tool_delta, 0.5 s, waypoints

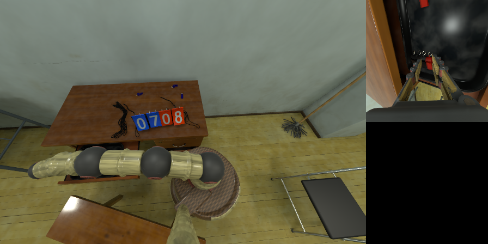R -703 889 227, -4 89 45, 9 45 -89, 31. Base. Camera 937, 1 86 51, 100 -1 0

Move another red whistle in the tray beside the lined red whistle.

R590487475473500501509 B500500500
